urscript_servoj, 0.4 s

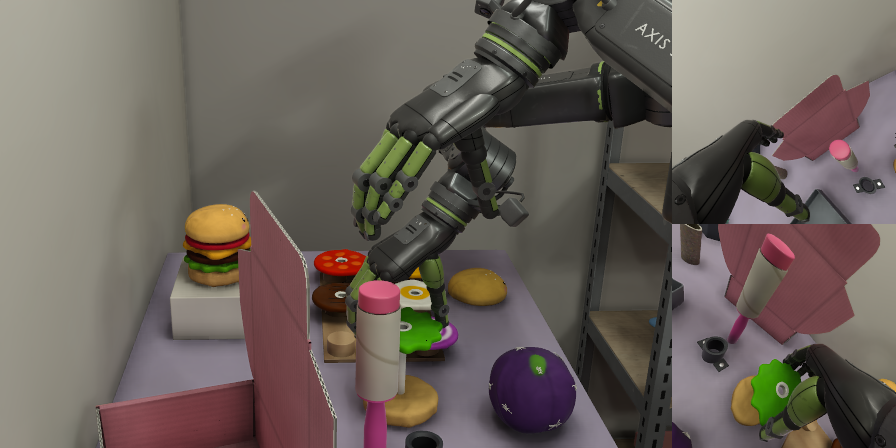R joints 75 40 -84 119 -138 80 -107, 474 -99 117, 1 0 -100, 99 13 1, 92, tips 15 -8 124, 21 99 126, 4 98 125, -13 94 121, -28 95 107. L joints 100 32 -70 97 68 -97 60, 533 115 351, 0 0 -100, -100 0 0, 96, tips 15 12 123, 21 -106 124, 4 -106 125, -13 -107 122, -28 -104 102. Torso joints 412. Base. Camera 793 759 611, -24 -90 -37, -97 26 1
servoj([1.3022, 0.7007, -1.4600, 2.0735, -2.4036, 1.4026, -1.8709]) # right
rq_move(11) # right
set_thumb([0.015, -0.008, 0.124]) # right
set_index([0.021, 0.099, 0.126]) # right
set_middle([0.004, 0.098, 0.125]) # right
set_ring([-0.013, 0.094, 0.121]) # right
set_little([-0.028, 0.095, 0.107]) # right
servoj([1.7473, 0.5584, -1.2227, 1.6958, 1.1880, -1.6988, 1.0438]) # left
rq_move(0) # left
set_thumb([0.015, 0.012, 0.123]) # left
set_index([0.021, -0.106, 0.124]) # left
set_middle([0.004, -0.106, 0.125]) # left
set_ring([-0.013, -0.107, 0.122]) # left
set_little([-0.028, -0.104, 0.102]) # left
set_torso([0.412])
set_base([0.000, 0.000, 0.0000])

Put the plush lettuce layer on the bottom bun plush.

servoj([1.2920, 0.6836, -1.4679, 2.0736, -2.4206, 1.4083, -1.8533]) # right
rq_move(50) # right
set_thumb([0.015, 0.011, 0.127]) # right
set_index([0.020, 0.089, 0.127]) # right
set_middle([0.004, 0.090, 0.126]) # right
set_ring([-0.013, 0.092, 0.121]) # right
set_base([0.000, 0.000, 0.0003])
